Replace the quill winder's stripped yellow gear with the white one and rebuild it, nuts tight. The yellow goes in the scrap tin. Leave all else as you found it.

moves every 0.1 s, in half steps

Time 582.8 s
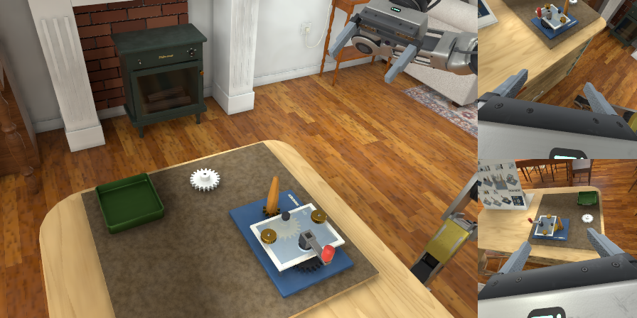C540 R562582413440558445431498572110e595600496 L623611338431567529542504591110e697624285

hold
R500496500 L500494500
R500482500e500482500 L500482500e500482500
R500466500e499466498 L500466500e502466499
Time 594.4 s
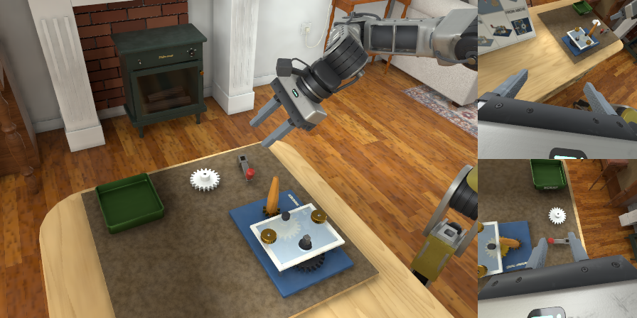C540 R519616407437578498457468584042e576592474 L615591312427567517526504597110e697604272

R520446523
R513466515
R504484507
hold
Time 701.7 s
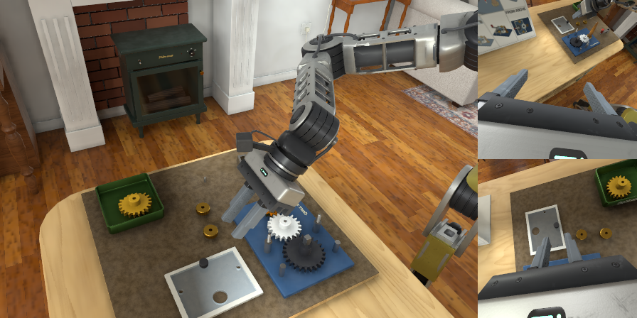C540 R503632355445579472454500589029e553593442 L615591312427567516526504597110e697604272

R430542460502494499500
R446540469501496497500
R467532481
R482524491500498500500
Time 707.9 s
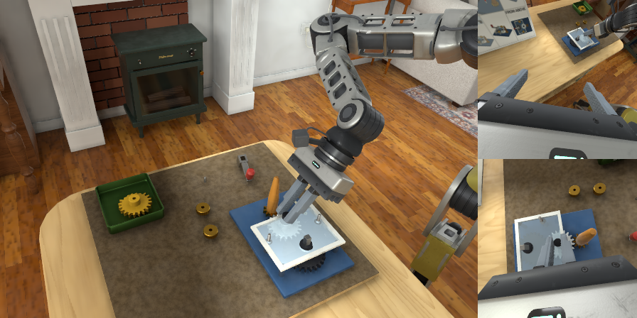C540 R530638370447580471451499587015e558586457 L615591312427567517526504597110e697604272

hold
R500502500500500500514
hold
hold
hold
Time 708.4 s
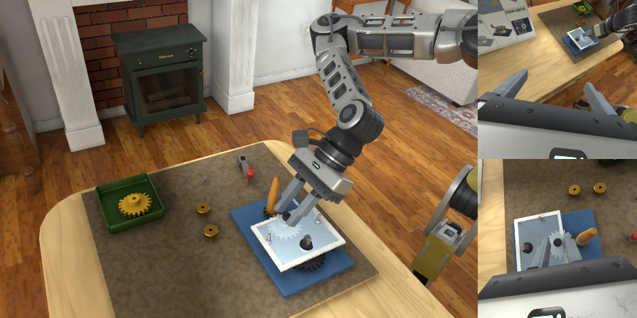C540 R530638370447580471451499587029e558586457 L615591312427567517526504597110e697604272

R500494500
R500488500
R498478501
R500470500
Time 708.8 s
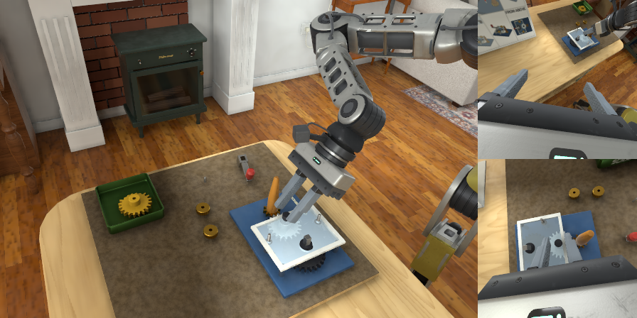C540 R530635370447580471451499587029e558586458 L615591312427567517526504597110e697604272

R491470492503498495514
R476476476508494487500
R456488474513488481500
R436500491515484476500
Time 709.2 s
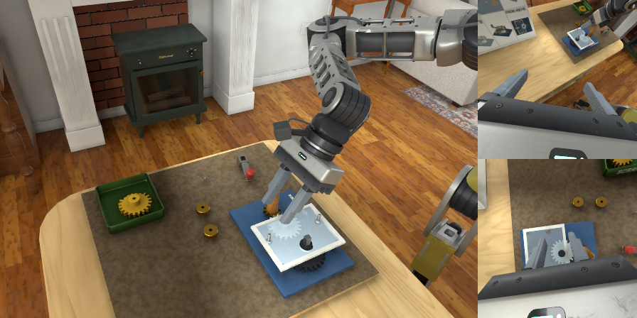C540 R523631366458587473445499584043e556587453 L615591312427567517526504597110e697604272

R426512511519484473500
R424518525519484473500
R427524534519484475500
R427526540522484476500
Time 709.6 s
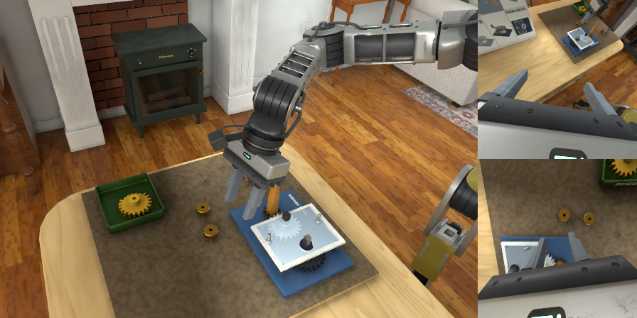C540 R507635372479596483436500577043e553588446 L615591312427567516526504597110e697604272

R430528544522484476500
R433530545522484478500
R443530539519486481500
R459524530517490486500
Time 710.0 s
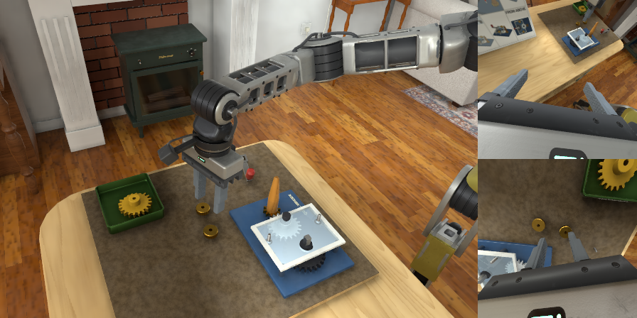C540 R494641380497600495428501569043e549589433 L615591312427567516526504597110e697604272

R475518521512494492500
R487512511508496498500
R496508506
R499504503
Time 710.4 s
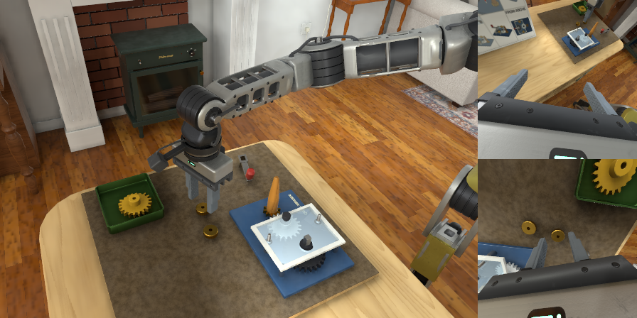C540 R492643382500600500426500567043e548588427 L615591312427567517526504597110e697604272

hold
hold
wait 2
R500512500
R502522499
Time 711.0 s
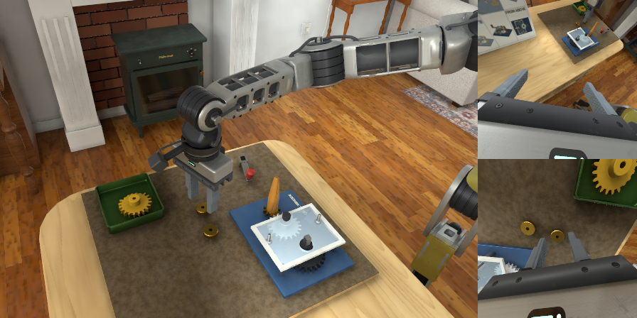C540 R491644383500600500426500567043e548589427 L615591312427567517526504597110e697604272

R502526499
R500522500
R500514500
hold
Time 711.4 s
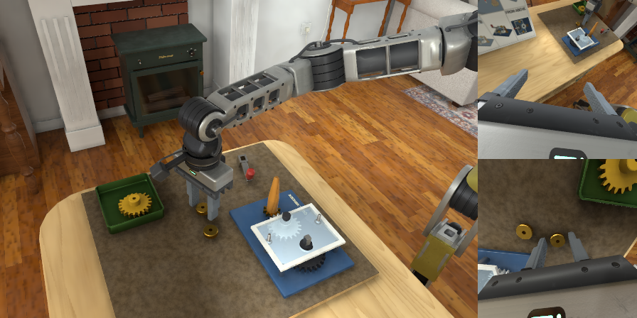C540 R492649383500600500426500567043e549591427 L615591312427567517526504597110e697604272

hold
R500500500500500500460
R500500500500500500460
R500500500499500498473
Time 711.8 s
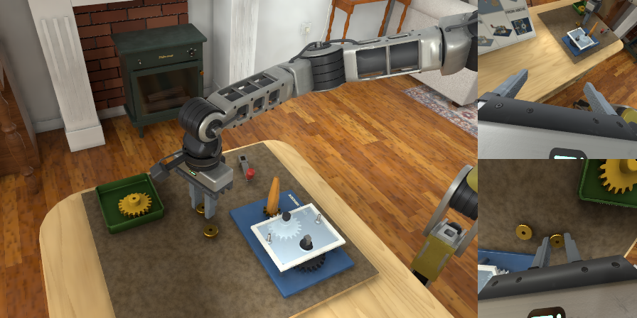C540 R492649383500600500426500567027e549591427 L615591312427567517526504597110e697604272

hold
hold
hold
R500488500
R502476499500498500500
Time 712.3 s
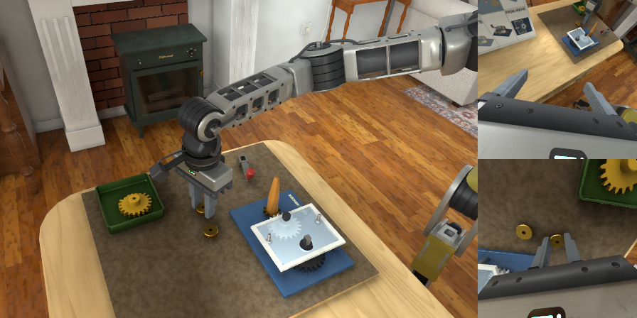C540 R492648383500600500426500567027e548590427 L615591312427567517526504597110e697604272

R507472496500486500500
R514472491500474500500
R524474488500466500500
R529478486500462500500
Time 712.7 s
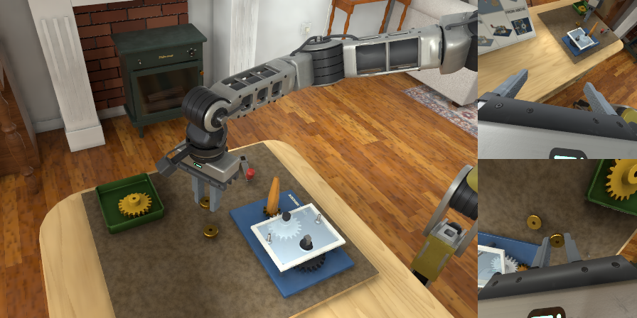C540 R495642381500600500416500554027e548588429 L615591312427567517526504597110e697604272

R531482486500462500500
R533484485500462500500
R533486485500462500500
R533486485500462500500
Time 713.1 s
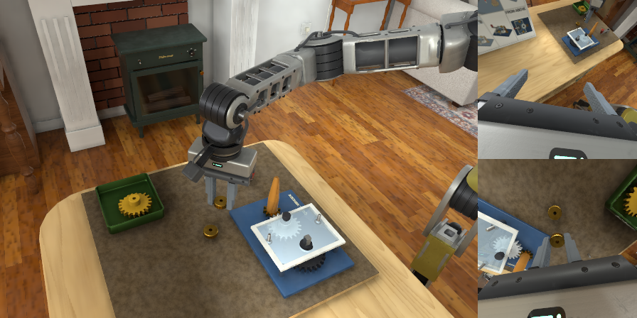C540 R501638378499600500404500528027e549588432 L615591312427567517526504597110e697604272

R535486485499462498500
R535486485501462497500
R535488485502462499500
R535488485500462500500
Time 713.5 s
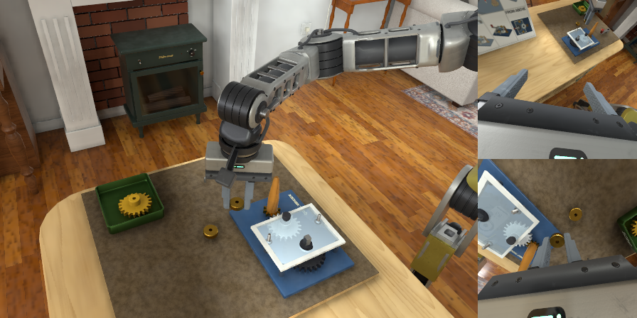C540 R508636375500600500400500503027e549587434 L615591312427567517526504597110e697604272

R536488486500464500500
R536488486500464500500
R536490486500462500500
R536490486499462498500
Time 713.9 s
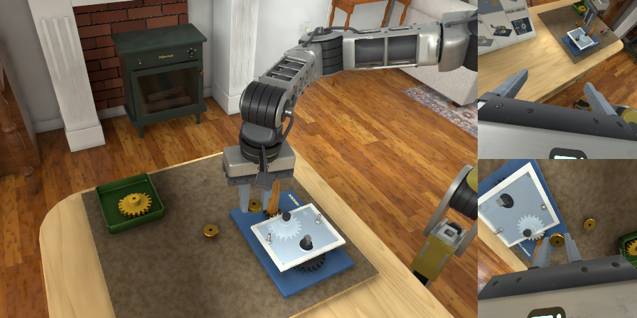C540 R516634372500600500403500475027e549586435 L615591312427567517526504597110e697604272

R536490488499462498500
R538492488500462500500
R538492488500462500500
R537492490500462500500
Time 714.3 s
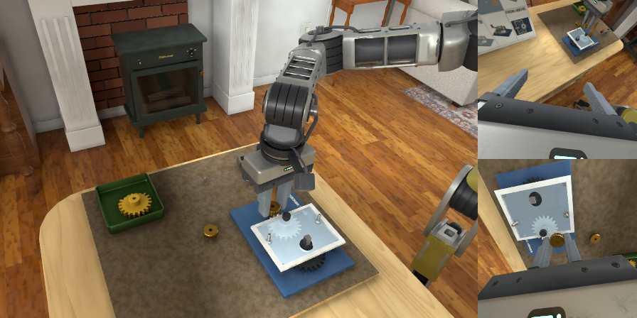C540 R524632369500600500414500449027e549586435 L615591312427567517526504597110e697604272

R537492492500462500500
R537494492500464500500
R540496493499464498500
R541498495499462498500
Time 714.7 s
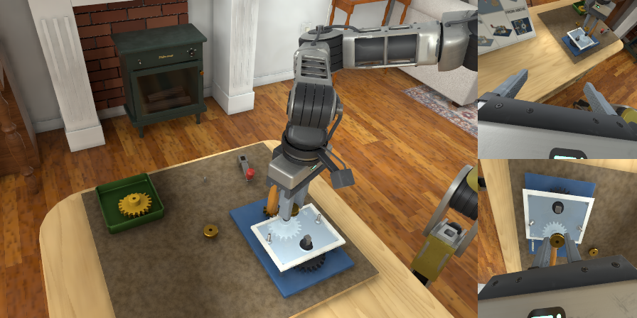C540 R533630367500600500435500424027e549586436 L615591312427567517526504597110e697604272

R538500500500462500500
R537500505500462500500
R533504510500464500500
R528508516500468500500
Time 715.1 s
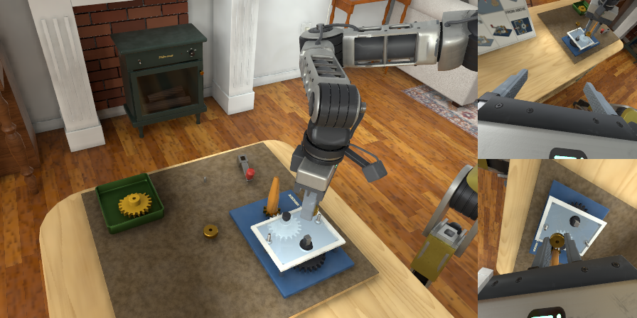C540 R541630367500600500458500409027e550586438 L615591312427567517526504597110e697604272

R518508517502476499500
R511506513502484499500
R503504510499490498500
R502504506499492498500
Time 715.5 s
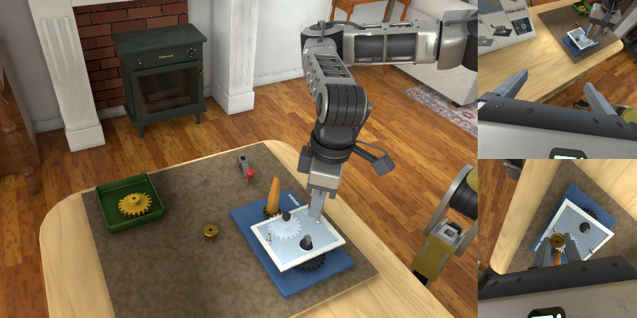C540 R544632370500600500471500404027e551585442 L615591312427567517526504597110e697604272

R501502502500496500500
hold
hold
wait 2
R502500499
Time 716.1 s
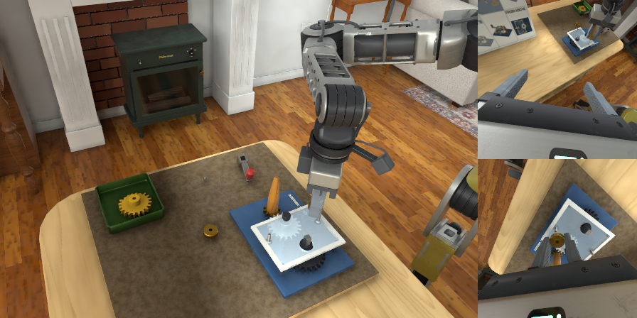C540 R544632371500600500473500404027e551585442 L615591312427567517526504597110e697604272

R506504500
R508506499
R508506499
R508506499500498500500
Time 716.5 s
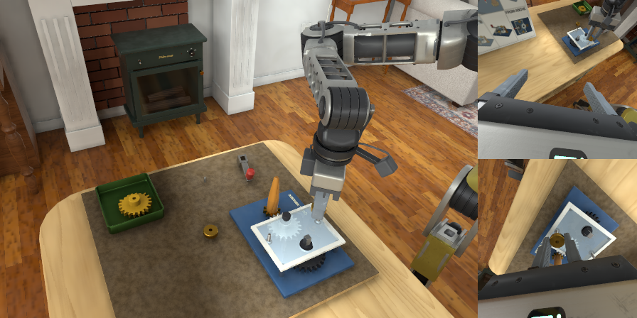C540 R545633371500600500473500404027e551586442 L615591312427567517526504597110e697604272

R508506499
R506508498
R502510499
R500510500
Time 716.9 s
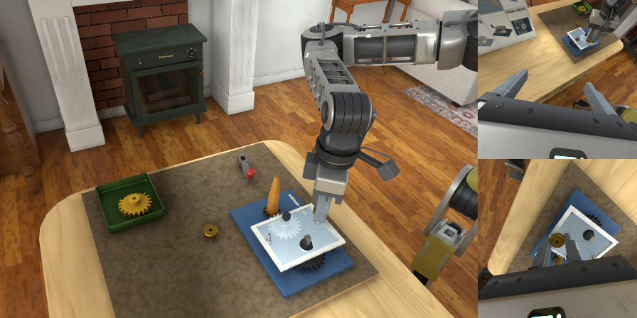C540 R546635370500600500474500403027e551587442 L615591312427567517526504597110e697604272

R500510500
R500510500
R500512500
R500508500
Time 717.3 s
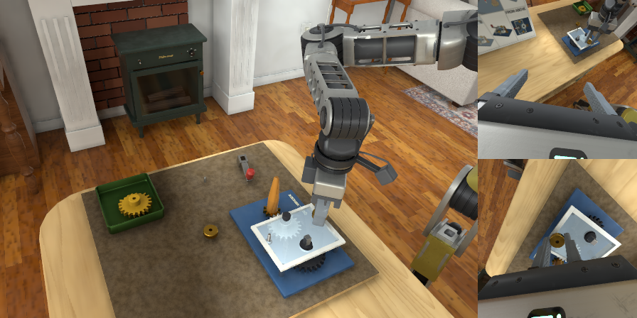C540 R546638370500600500474500403027e551587442 L615591312427567517526504597110e697604272

R500504500
hold
hold
R500502500500526500500
R500502500500556500500
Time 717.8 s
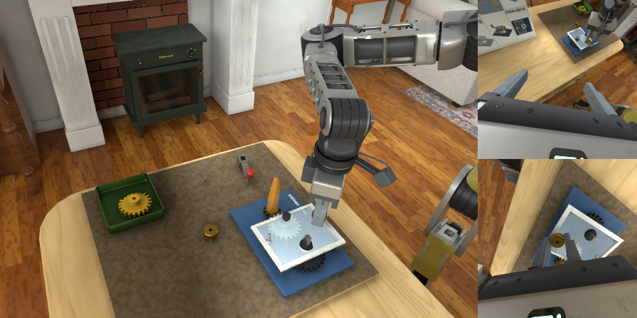C540 R546638370500600500462500408027e551587442 L615591312427567517526504597110e697604272

R500502500500580500500
R500502500500596500500
R500502500500606500500
R500502500500606500500
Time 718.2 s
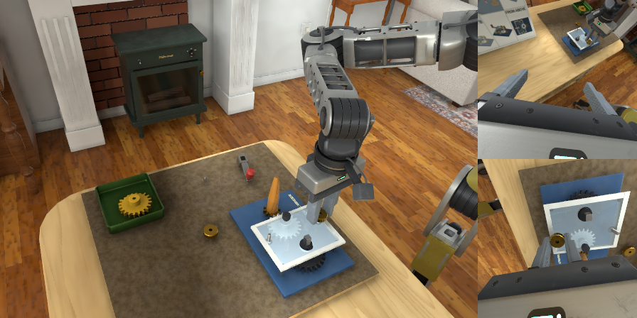C540 R546638370500600500411500455027e552589442 L615591312427567517526504597110e697604272

R500502500500606500500
R500502500500606500500e500500500
R500502500500606500500
R500502500500606500500
